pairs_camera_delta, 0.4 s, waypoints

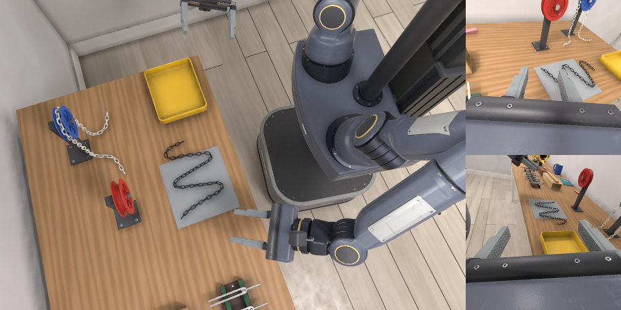R -61 -314 834, 2 100 -9, -95 -1 -32, 110. L 12 153 704, -92 -5 38, 14 -97 22, 47. Camera 1658, 0 -31 -95

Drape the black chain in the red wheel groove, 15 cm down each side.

R: position x=+0 y=+1 z=+0 rotation rx=+0.0 ry=+0.0 rz=+0.0 | L: position x=-39 y=-59 z=+38 rotation rx=-1.9 ry=+8.8 rz=-13.0 grip=-13
